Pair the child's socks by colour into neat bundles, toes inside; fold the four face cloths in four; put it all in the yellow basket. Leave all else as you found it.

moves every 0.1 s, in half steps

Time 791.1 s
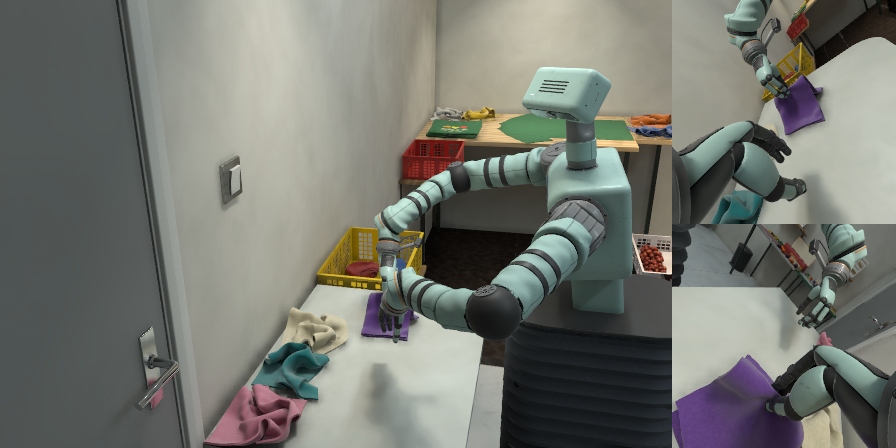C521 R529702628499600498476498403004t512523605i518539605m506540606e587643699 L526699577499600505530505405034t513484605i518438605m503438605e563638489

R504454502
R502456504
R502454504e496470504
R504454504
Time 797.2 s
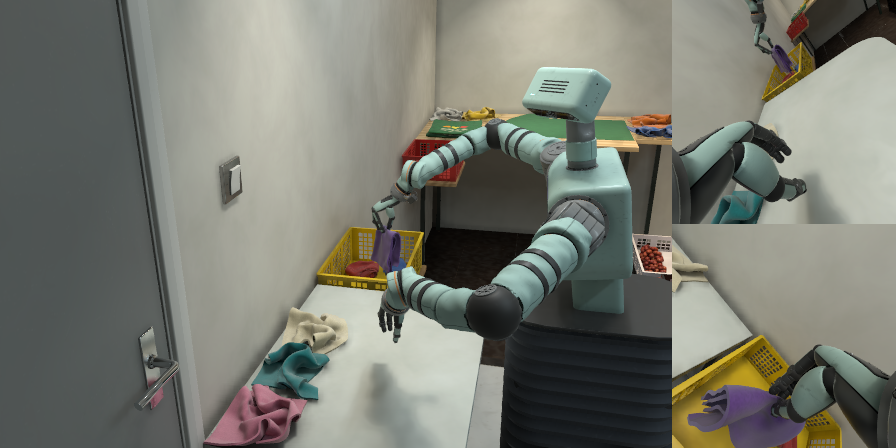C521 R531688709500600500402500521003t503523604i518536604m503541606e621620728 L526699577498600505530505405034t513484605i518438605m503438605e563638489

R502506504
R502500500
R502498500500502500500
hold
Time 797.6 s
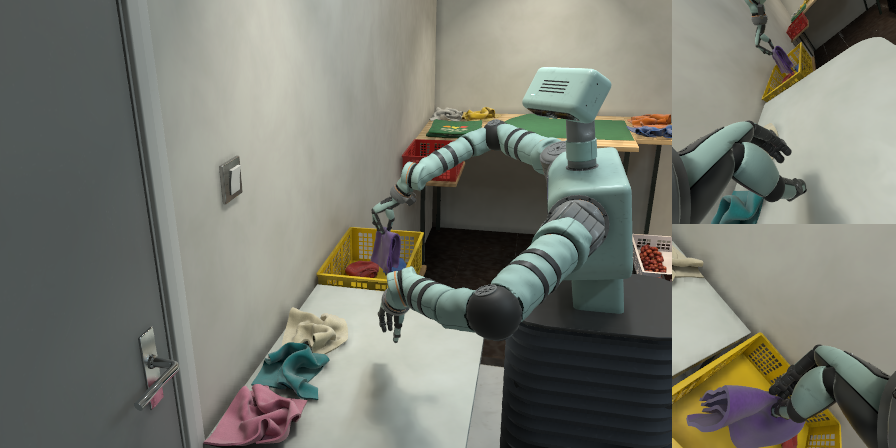C521 R531688710500600500403500523003t503523604i518536603m503541606e620620728 L526699577498600505530505405034t513484605i518438605m503438605e563638489

hold
hold
hold
hold
R502504498e500518502 L502496500
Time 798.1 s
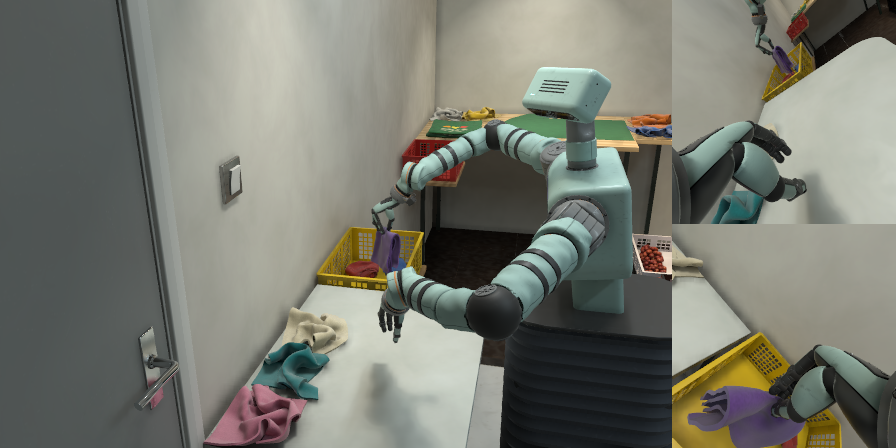C521 R531689710500600500403500523003t503523604i518536603m503541606e620620728 L526699577498600505530505405034t513484605i518438605m503438605e563638489

R502512498e500534504 Le498510498
R502520500e501544506 L502496500e498514496
R502526502e501552508 Le496510496
R502532500e501556508 L502494500e491510495
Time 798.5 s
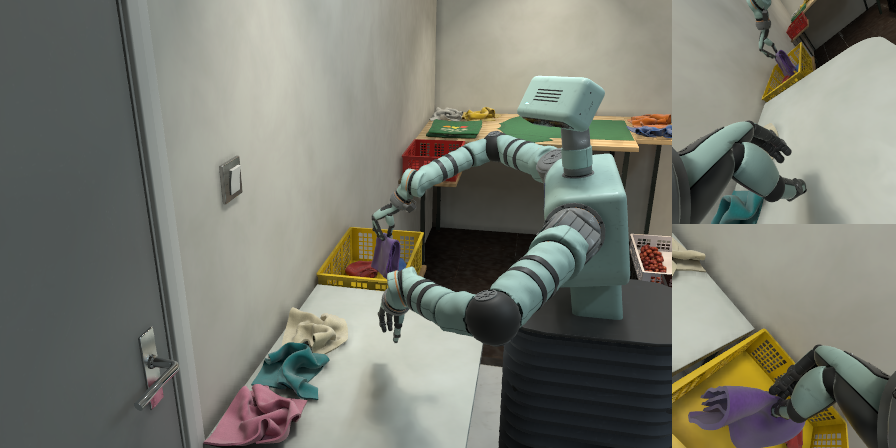C521 R531695710501600500403501523003t503523604i518536603m503541606e621630729 L526699577498600505530505405034t513484605i518438605m503438605e563640488

R502534500e499558508 L502494500e491512495
R502532500e499558508 Le491512495
R502528500e499554508 L502496500e494512497
R502528500e499550506 Le494512497
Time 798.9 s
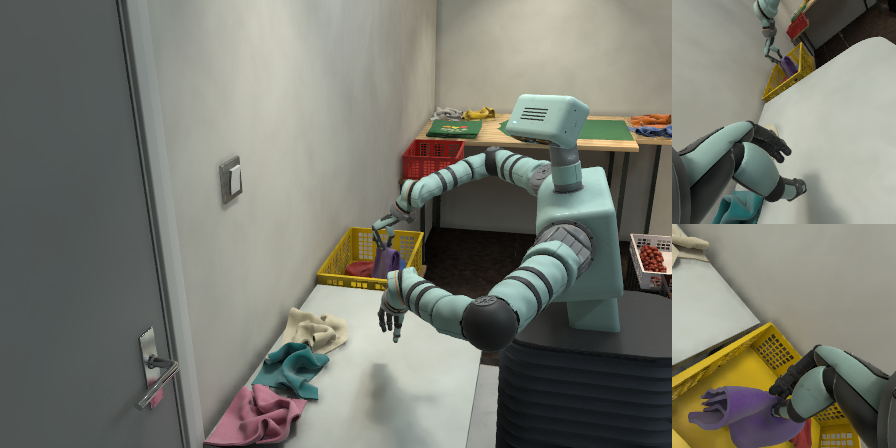C521 R531703710501600500403501523003t503523604i518536603m503541606e621642732 L526699577498600505530505405034t513484605i518438605m503438605e562643487

R502520500e499544506 L502498498e494510499
R502514498e498538504 Le494510501
R502506498e498530502 L502498500
Re500518500
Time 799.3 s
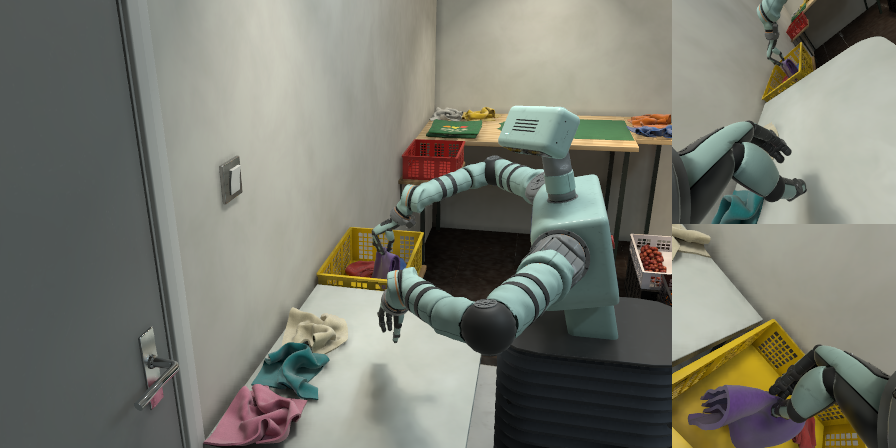C521 R530706710500600500403500523003t503523604i518536603m503541606e622650733 L526699577498600505530505405034t513484605i518438605m503438605e561644486

R504496500
hold
hold
hold
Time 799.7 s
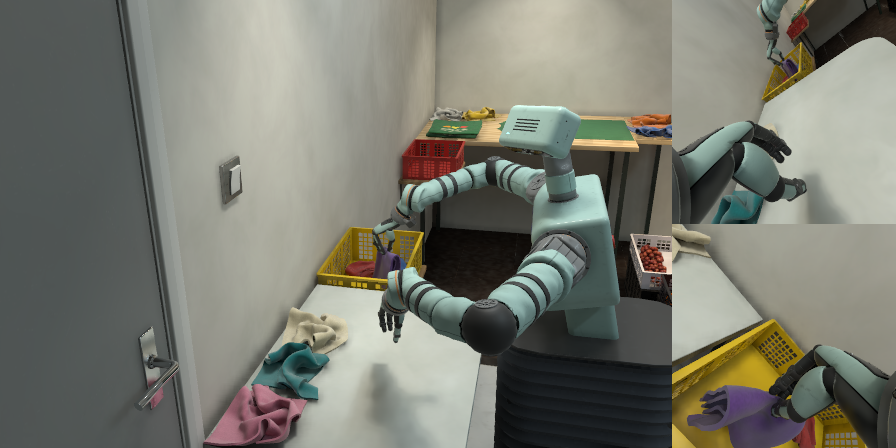C521 R531706710500600500403500523003t503523604i518536603m503541606e622650733 L526699577498600505530505405034t513484605i518438605m503438605e561644486

hold
hold
hold
hold
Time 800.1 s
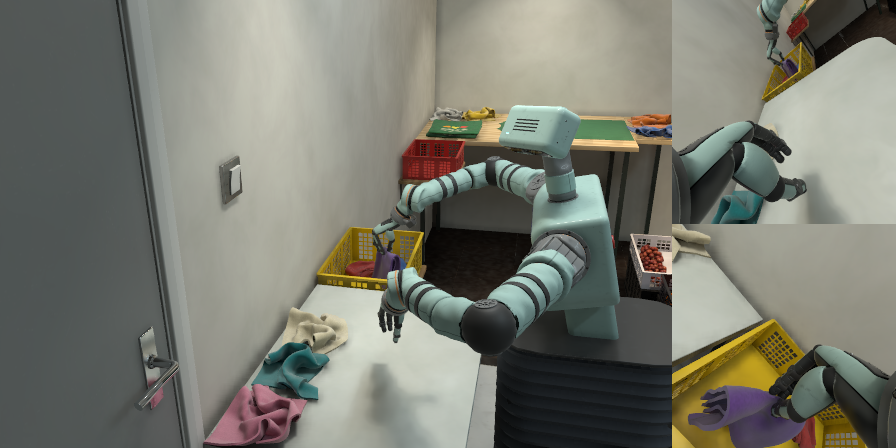C521 R531706710500600500403500523003t503523604i518536603m503541606e622650733 L526699577498600505530505405034t513484605i518438605m503438605e561644486

hold
hold
hold
hold
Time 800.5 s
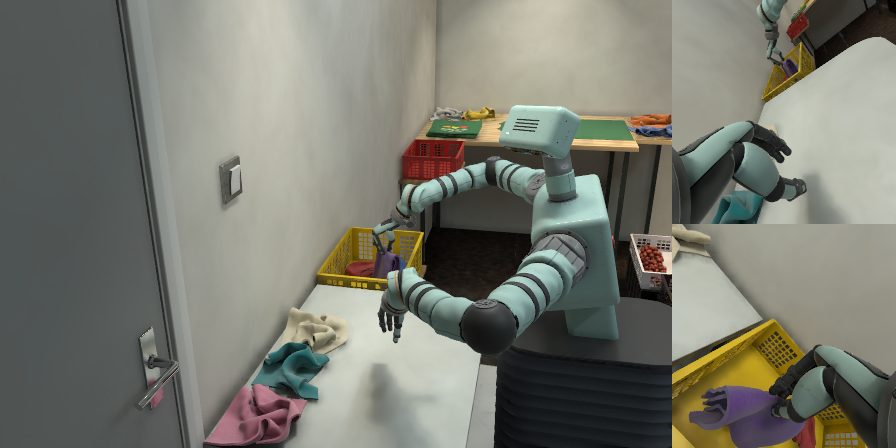C521 R531706710500600500403500523003t503523604i518536603m503541606e622650733 L526700577498600505530505405034t513484605i518438605m503438605e561644486

hold
hold
hold
hold
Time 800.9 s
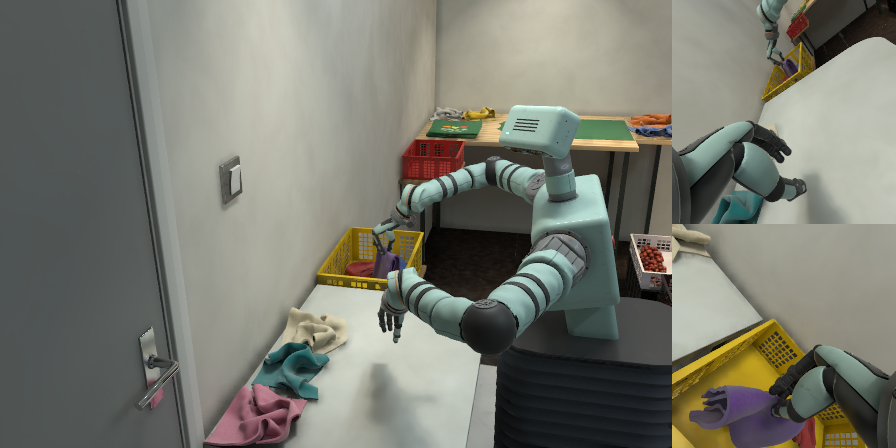C521 R531706710500600500403500523003t503523604i518536603m503541606e622650733 L526700577498600505530505405034t513484605i518438605m503438605e561644486

R502504500
R502514500
R500520498500500502500
R498524500
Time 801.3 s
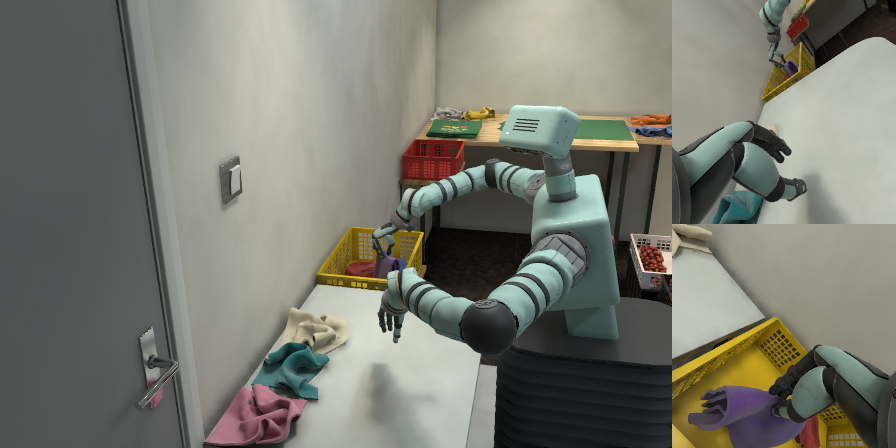C521 R530710710500600500403500523003t503523604i518536603m503541606e622652733 L526700577498600505530505405034t513484605i518438605m503438605e561644486

R498528502
R494528501
R486528503
R481528506
